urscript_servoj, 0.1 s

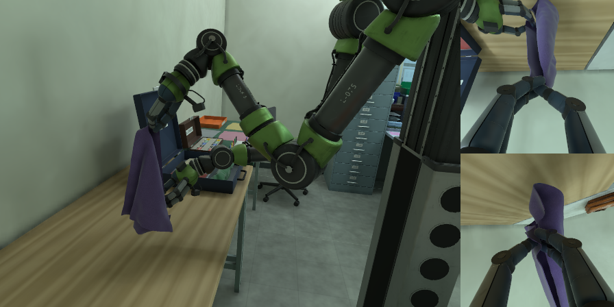R joints -18 2 85 10 -21 -111, 596 52 951, 37 83 -42, -88 46 14, 0, tips 0 -4 146, 12 4 147, -12 5 147. L joints -26 20 118 -50 -108 -93, 594 88 1188, 53 -10 -84, 18 98 0, 0, tips 0 2 142, 12 4 144, -12 -2 146. Torso joints 745. Base. Camera 291 768 1356, 14 -94 -31, -99 -16 5
servoj([-0.3146, 0.0295, 1.4818, 0.1703, -0.3696, -1.9356]) # right
rq_move(255) # right
set_thumb([0.000, -0.004, 0.146]) # right
set_index([0.012, 0.004, 0.147]) # right
set_middle([-0.012, 0.005, 0.147]) # right
servoj([-0.4454, 0.3441, 2.0652, -0.8783, -1.8934, -1.6169]) # left
rq_move(255) # left
set_thumb([0.000, 0.002, 0.142]) # left
set_index([0.012, 0.004, 0.144]) # left
set_middle([-0.012, -0.002, 0.146]) # left
set_torso([0.745])
set_base([0.000, 0.000, 0.0000])

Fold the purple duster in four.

servoj([-0.2720, 0.0157, 1.5601, 0.2262, -0.4921, -2.0744]) # right
set_thumb([0.000, 0.029, 0.123]) # right
set_index([0.012, -0.022, 0.132]) # right
set_middle([-0.012, -0.020, 0.132]) # right
servoj([-0.4431, 0.3382, 2.0768, -0.8706, -1.8730, -1.7135]) # left
set_thumb([0.000, -0.021, 0.127]) # left
set_index([0.012, 0.021, 0.133]) # left
set_middle([-0.012, 0.020, 0.132]) # left
